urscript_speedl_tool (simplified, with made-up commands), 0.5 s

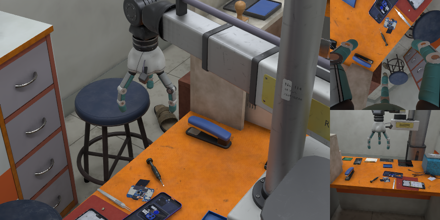R -64 775 1132, 0 100 -1, -85 0 53, 122, tips 0 -70 147, 59 34 147, -60 34 147. Camera 1052, -2 58 81, 100 3 0

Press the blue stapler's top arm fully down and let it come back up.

speedl(in_tool([-0.242, -0.009, -0.001, 0.00, 0.00, -0.09]), a=5)
rq_move(58)
set_thumb([0.000, 0.010, 0.000])
set_index([-0.009, -0.006, 0.000])
set_middle([0.009, -0.006, 0.000])
